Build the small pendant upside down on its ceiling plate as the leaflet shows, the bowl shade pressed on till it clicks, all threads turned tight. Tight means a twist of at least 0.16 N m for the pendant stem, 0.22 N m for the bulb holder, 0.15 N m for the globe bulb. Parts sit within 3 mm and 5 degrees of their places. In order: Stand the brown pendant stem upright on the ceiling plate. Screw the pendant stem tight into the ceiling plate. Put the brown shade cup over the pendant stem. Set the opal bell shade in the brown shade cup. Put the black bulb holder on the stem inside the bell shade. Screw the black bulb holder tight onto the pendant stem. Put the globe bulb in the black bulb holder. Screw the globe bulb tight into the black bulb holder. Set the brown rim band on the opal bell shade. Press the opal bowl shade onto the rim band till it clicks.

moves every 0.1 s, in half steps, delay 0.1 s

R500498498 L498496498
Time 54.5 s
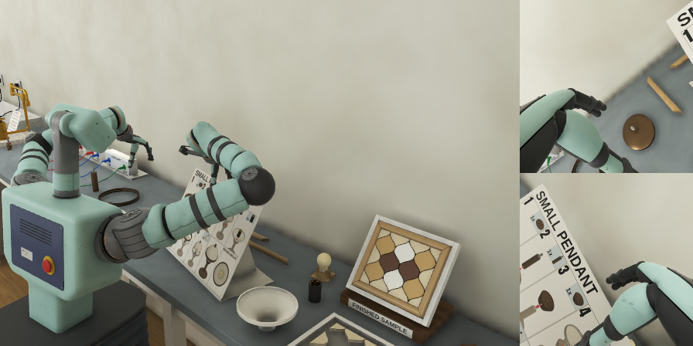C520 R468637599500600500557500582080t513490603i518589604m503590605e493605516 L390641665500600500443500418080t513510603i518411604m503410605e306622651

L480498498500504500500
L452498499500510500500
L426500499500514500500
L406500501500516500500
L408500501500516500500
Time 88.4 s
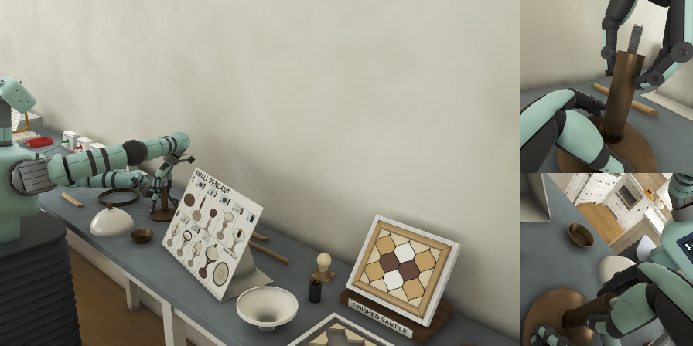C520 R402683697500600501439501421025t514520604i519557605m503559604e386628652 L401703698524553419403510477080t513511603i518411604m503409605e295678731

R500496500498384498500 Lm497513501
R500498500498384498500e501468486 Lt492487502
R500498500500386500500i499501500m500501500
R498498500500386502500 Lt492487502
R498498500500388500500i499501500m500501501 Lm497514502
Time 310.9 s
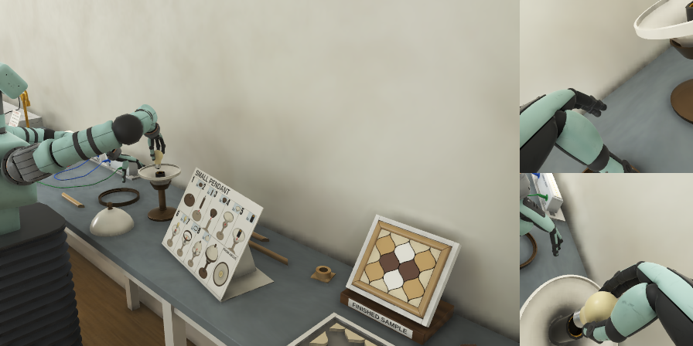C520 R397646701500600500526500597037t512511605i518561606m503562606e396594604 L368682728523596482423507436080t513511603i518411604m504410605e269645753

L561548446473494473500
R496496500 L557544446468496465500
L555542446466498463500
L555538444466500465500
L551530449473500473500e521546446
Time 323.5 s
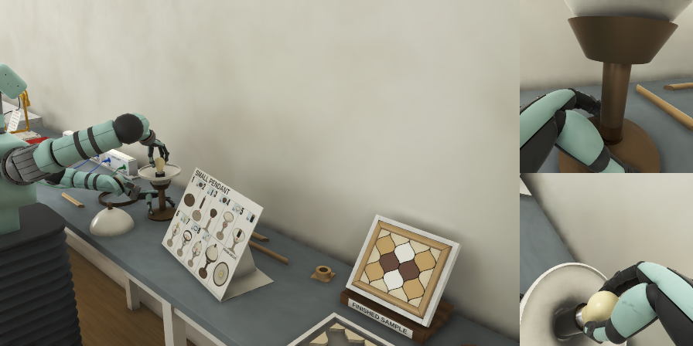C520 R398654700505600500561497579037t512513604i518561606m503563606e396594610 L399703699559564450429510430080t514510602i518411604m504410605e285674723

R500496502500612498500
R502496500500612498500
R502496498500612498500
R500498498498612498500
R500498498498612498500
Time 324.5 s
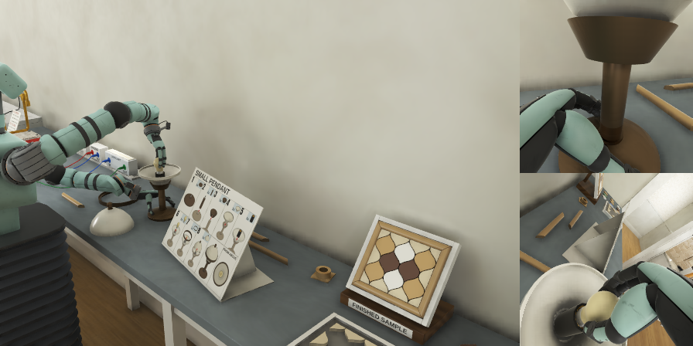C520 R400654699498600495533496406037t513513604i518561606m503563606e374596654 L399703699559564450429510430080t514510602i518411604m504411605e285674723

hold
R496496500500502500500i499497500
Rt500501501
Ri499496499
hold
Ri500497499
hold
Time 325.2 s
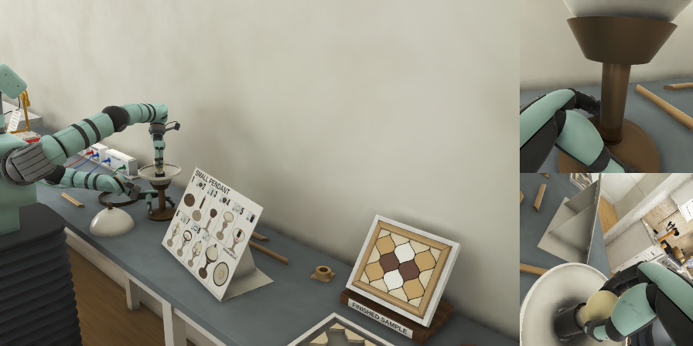C520 R400654699497600496510496401037t513514605i518562606m503564606e372599658 L399703699558564450429510430080t514510602i518411604m503411605e285674723

hold
hold
Lm496515501
hold
hold
hold
hold
Lm497515501
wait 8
R494494499504498498500t500499500i499498500m501498499
R492492499507494493500t500498500i499502500m501501499 Lm497514501
R494492499506486495500t500496500i499506500m500505499
R496494500502472500500i499506499m500505499
R496496500500436502500i500505499m500504499e519480472
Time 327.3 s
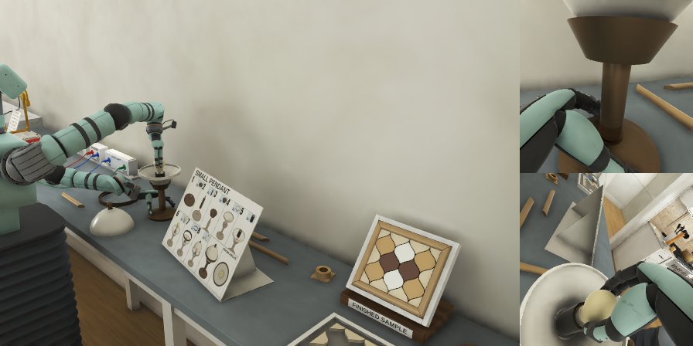C520 R399653699501600499519499402043t513511605i518567606m503567606e374596654 L399703699558564450429510430080t514510602i518411604m503411605e285674723

R498498500500402500500i500502500m500502500
R500496500500390500500
R498496498500388502500e541478432 Lm496514501
R498498498500386502500
R498498500500386502500
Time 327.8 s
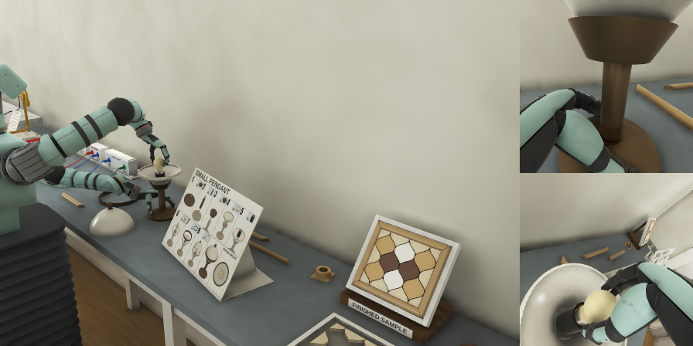C520 R399653700500600500591499459047t513510605i518570606m503570605e383589640 L399703699559564450429510430080t514510602i518411604m504411605e285674723

R496500500500388502500
R498500498500388502500
R498498498500386502500
R498498498500386502500
R500500496500388502500
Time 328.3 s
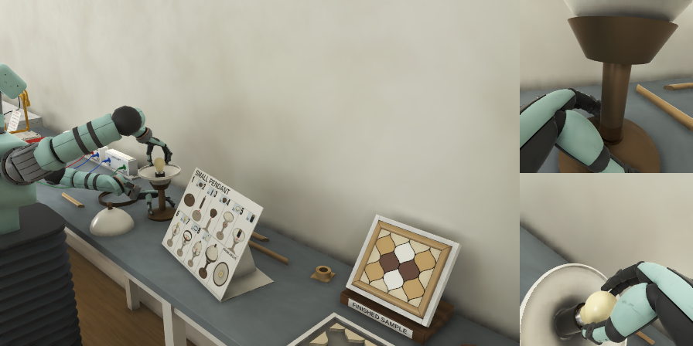C520 R398653700500600499577500564047t513510605i518570606m503570605e394590616 L399703699558564450429510430080t514510602i518411604m504411605e285674723

R502500498500396502500
R502498502502436502500
R502498502502480502500
Lm496513501
hold
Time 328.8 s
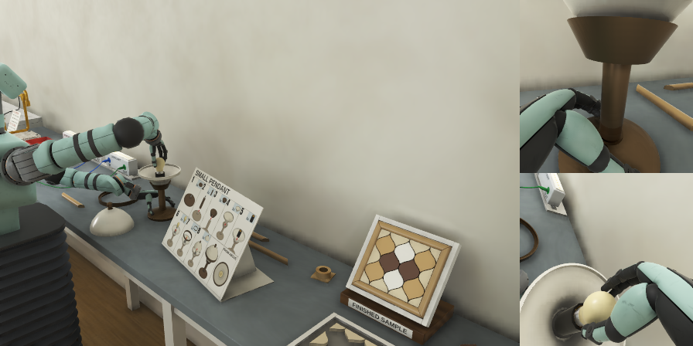C520 R398653699501600500526500597047t513510605i518570606m503570605e397597604 L399703699558564450429510430080t514510602i518411604m503411605e285674723

hold
hold
hold
R498500500
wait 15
Lm496512502
hold
hold
R500498500
hold
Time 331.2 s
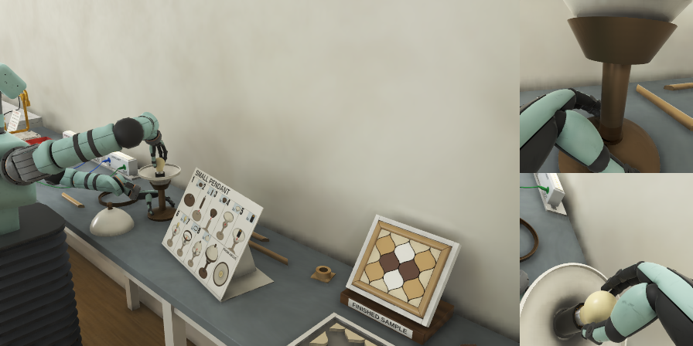C520 R398653699500600500527500596047t513510605i518570606m503570605e397597604 L399703699559564450430510430080t514509602i518411604m503410606e285674723

hold
Lm496512501
Rt500502500i500498500m500498500
Rt500505500i500496500m500495500
Ri500496500m500495500
Rt500504500i500495500m500495500
R500498500500502500500t500503499i500498499m500499499
R500498500500504500500t501518496i500489498m500495498
R500498500500510500500t503532490i500481495m500490497
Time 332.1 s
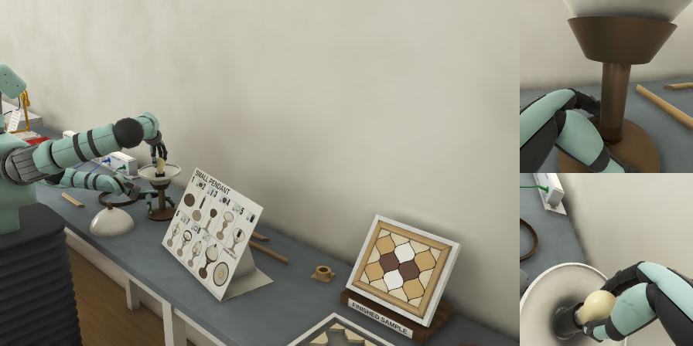C520 R399653699500600500527500596039t513513605i518565606m503565605e397597604 L399703699559564450429510430080t514509602i518411604m503410605e285674723

R500496500500526500500t503536487i499477494m500488497
R498496502500544500500t503532489i499480494m500490497 Lm496512500
R498496502498572500500t503529491i499481495m500489498
R500496502498596500500t502524493i499484496m501491498
R500496502500608498500t501518496i499488498m501493499
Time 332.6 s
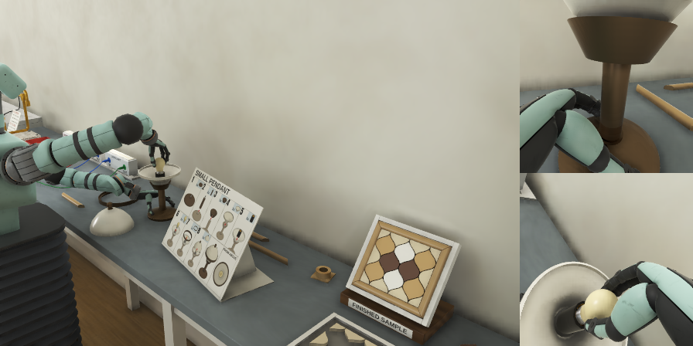C520 R398654699499600499560501580034t513516604i518563605m503564605e396594608 L399703699558564450429510430080t514510602i518411604m503410605e285674723

R500496502500610498500t501513498i499492499m501496500
R500496502500610498500t501509499i499494500m500497500 Lm496512501
R500496500498610498500t501507499i499496500
R500498500498610500500t501506499i499497499m500498499 Lm496512502
R500498500500610500500t501505499i500498499
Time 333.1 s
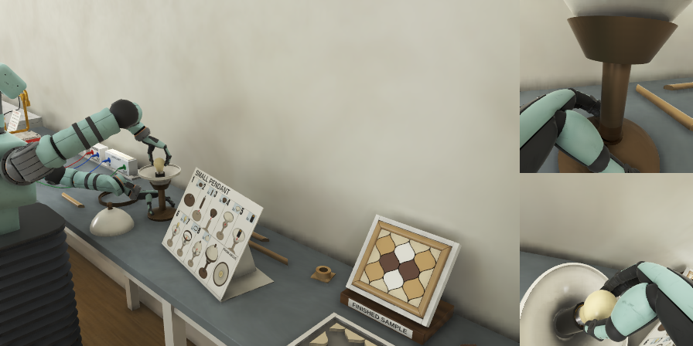C520 R399653699500600500599500488037t512514605i518563606m503564606e387588631 L399703699558564450429509430080t514510602i518411604m503410605e285674723

R500498498500608498500t501506499i500497499e461524574 Lt493496500
R500496498498608500500t502510498i500495499m500497499
R500496498498608500500t502517497i499490499m500494499
R498498498500602498500t503524494i499486497m500492498
R498496498502564500500
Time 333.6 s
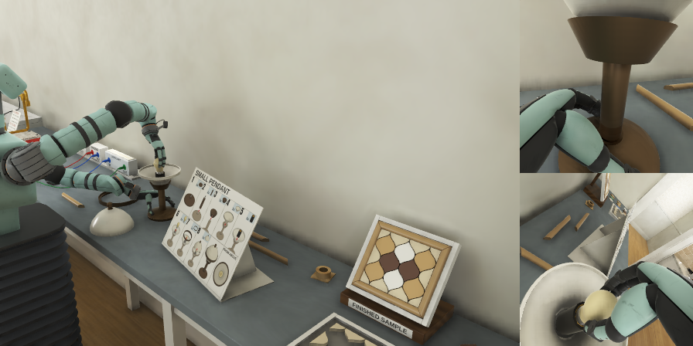C520 R399654699500600499538499408037t512515604i518564605m503564605e377594651 L399703699559564450429510430080t514510602i518411604m503410605e285674723

R498496498502522500500t502520495
Rt501518496i499488497
Rt501515497i499489498m501493499
Rt501513498i499491499m501495499
Rt501511498i500492499
Rt501510498i500493499m500496499 Lt492495500
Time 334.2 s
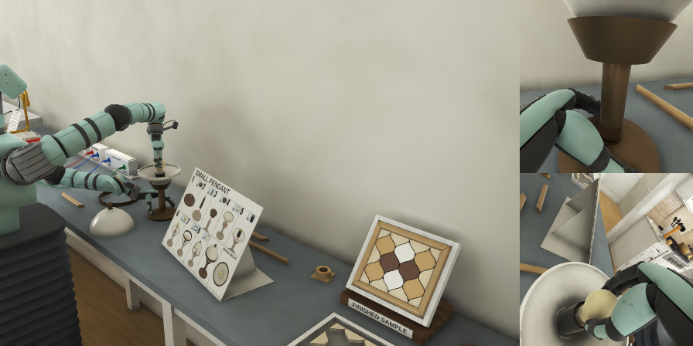C520 R399654699501600500510500401036t513515604i518564605m504564605e375597654 L399703699559564450429510430080t514510602i518411604m503410605e285674723

Rt500508499i500494499
Rt500504500i499497500m500498500
R500496500500498500500t499500500i499500500m501500500
R500496500500490500500t500499500i500501500m500501500
R498496500500478500500t500499500i500502500m500502500
R498498498498450500500t500498500i500502500m500502500
R500498498498414500500t500497500i500503500m500503500e526476463
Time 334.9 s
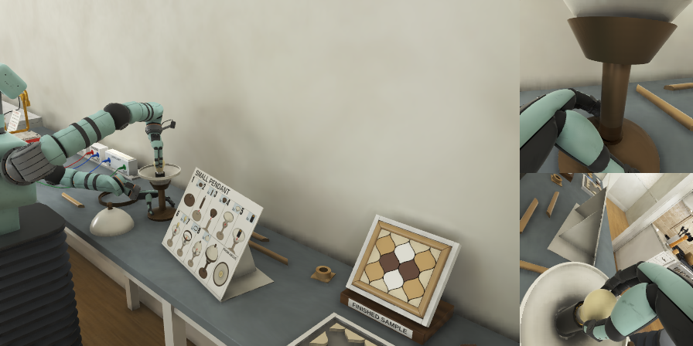C520 R399654699501600500524500403041t513513605i518567606m503566606e375596653 L399703699559564450430510430080t514509602i518411604m503410605e285674723

R500498500500394502500t500495500i500504500m500504500
R500498500500388502500i500503500m500502500
R498498500500386500500t499498500i500501500
R498498500500386500500
R498498500500386502500e547504411
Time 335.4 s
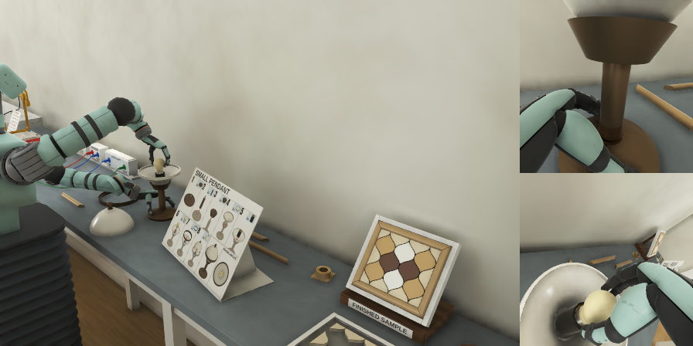C520 R399654700501600499596499472048t513509605i518570606m503569606e384588638 L399703699559564450429510430080t514509602i518411604m503410605e285674723

R498498498500388502500
R498498498500388502500
R498500498500386502500
R500500498500386502500 Lm497513501
R502500498498388502500
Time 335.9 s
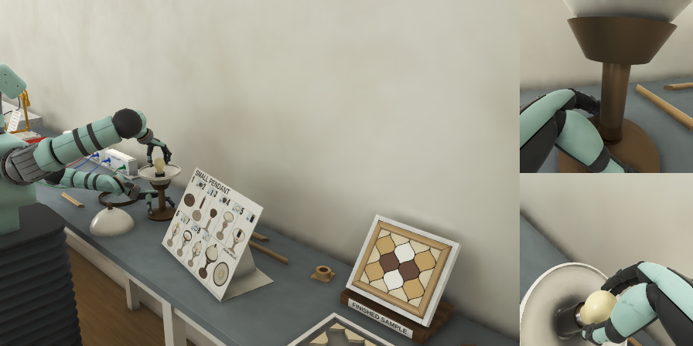C520 R398653699501600499568500573048t513509605i518570606m503569606e395592613 L399703699559564450429510430080t514509602i518411604m503410605e285674723

R502498500500420502500
R502498502502466502500
R502498502502492502500
R500498500500500502500
hold
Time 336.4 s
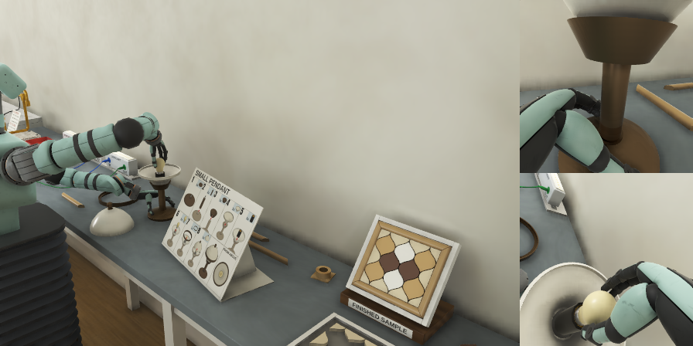C520 R399653699501600500526499597048t513509605i518570606m503569606e397597604 L399703699559564450430509430080t514509602i518411604m503410605e285674723

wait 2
Rm500499500
R498500500t500505500i500496500m500494500
hold
Ri500496500m500494500
R500498500500502500500t500504500i500495500m500499500
